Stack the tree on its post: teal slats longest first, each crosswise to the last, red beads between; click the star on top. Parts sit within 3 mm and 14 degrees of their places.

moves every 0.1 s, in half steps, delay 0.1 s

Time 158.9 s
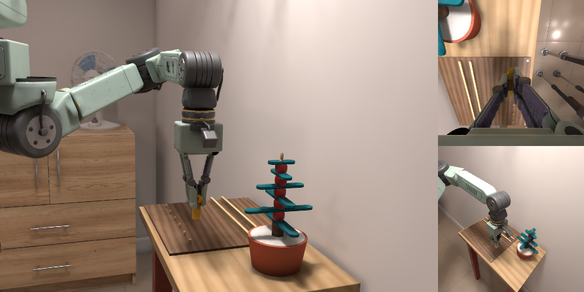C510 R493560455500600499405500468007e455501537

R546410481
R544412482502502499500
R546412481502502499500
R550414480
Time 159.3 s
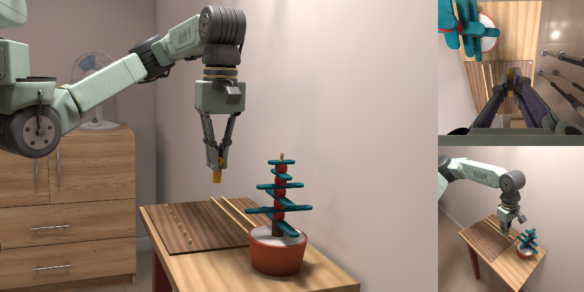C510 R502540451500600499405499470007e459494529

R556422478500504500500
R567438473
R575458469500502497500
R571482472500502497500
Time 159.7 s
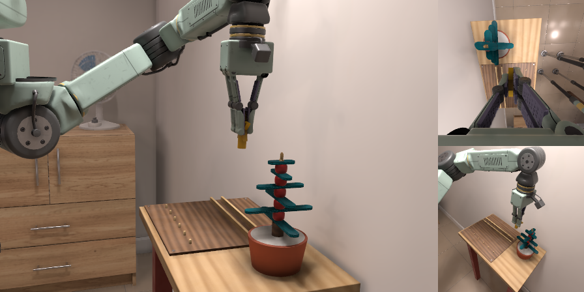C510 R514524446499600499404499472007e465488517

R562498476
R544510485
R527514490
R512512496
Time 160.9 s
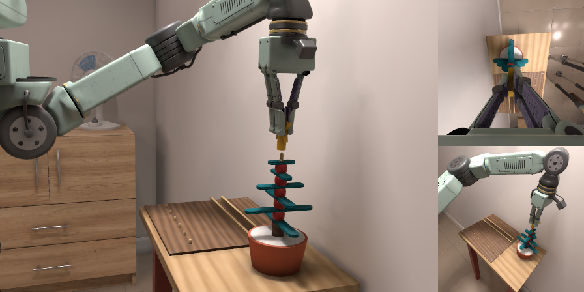C510 R529524437500600500404500474007e473489503

R500514500
hold
R500504500
R500500500
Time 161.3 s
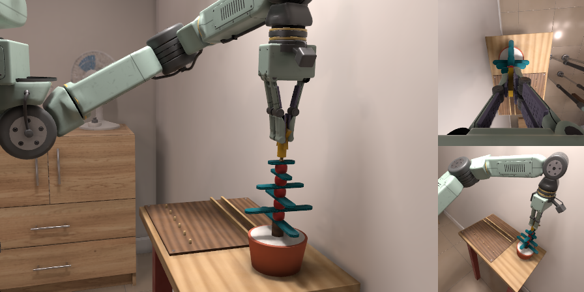C510 R529527437501600500403501474007e474490504

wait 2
R500504500
R500508500
R500510500
R500510500
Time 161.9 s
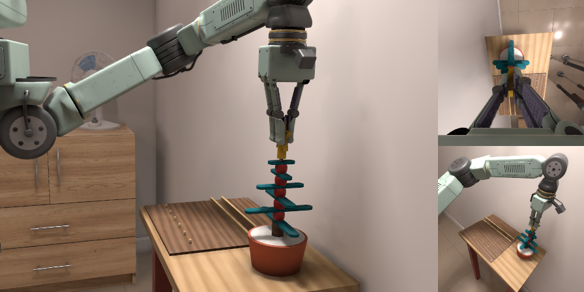C510 R529527437501600500403501474007e474491504

R502516499
R502520499
R500524500
R500528500
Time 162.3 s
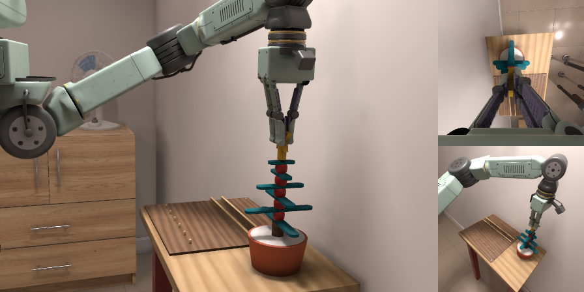C510 R529528437501600500404501474007e474491504

hold
hold
R502518499
R502508499
R500502500
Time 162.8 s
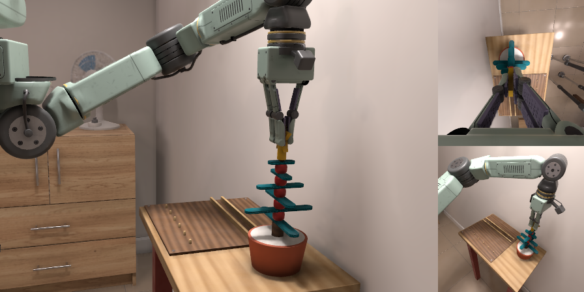C510 R529528437501600500404501474007e474491504

R500496500
hold
hold
hold
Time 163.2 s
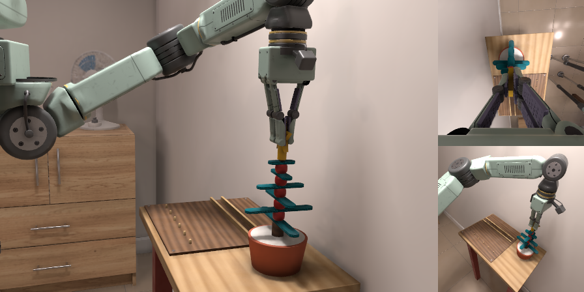C510 R529528437501600500403501474007e474491504

R500498500500500500523
R500496500500500500529
R500480500
R500460500500500500540
R500438500500500500540
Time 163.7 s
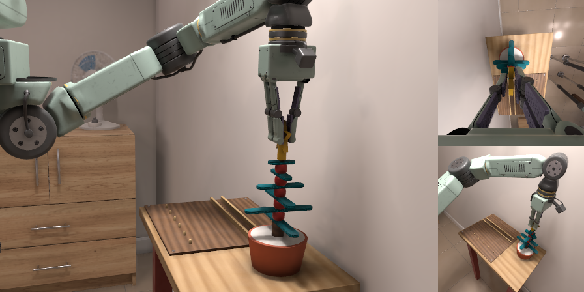C510 R529526437501600500404501474019e474490503

R496426501500500500540
R480430503501500502540
R459446508501500502536
R440460513
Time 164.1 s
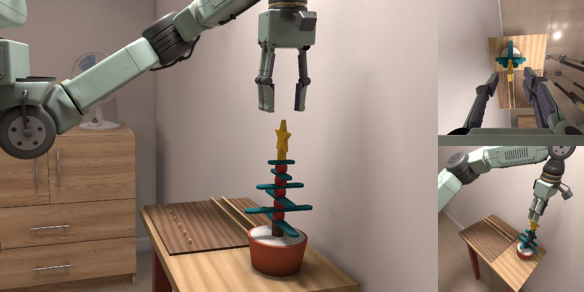C510 R528512437500600500403500474054e472484499

R428476517e471488544
R422482516e472494546
R424484515e474498542
R434486512e478498534
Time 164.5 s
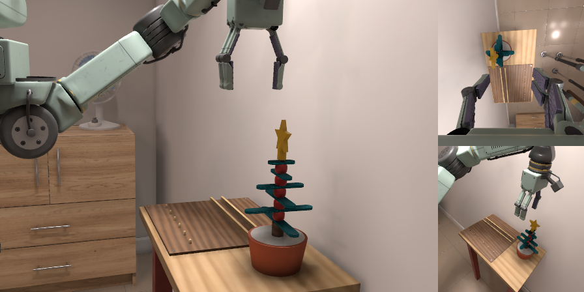C510 R513505440501600500404501474081e465481507

R450490510e485500524
R476496505
R494500502
hold
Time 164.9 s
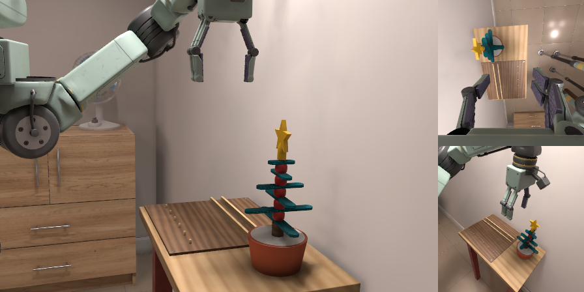C510 R503503442501600500404501474081e462480512

hold
hold
hold
hold
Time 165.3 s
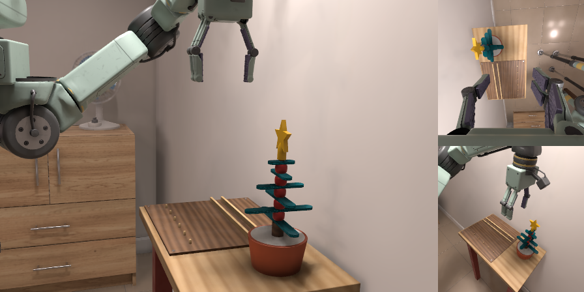C510 R503503442500600500404500474081e462481512

hold
hold
hold
hold
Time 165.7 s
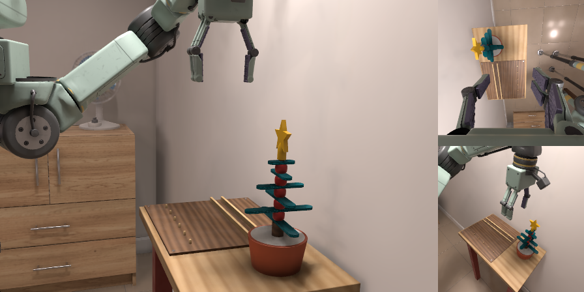C510 R503503442500600500404500474081e462481512

done
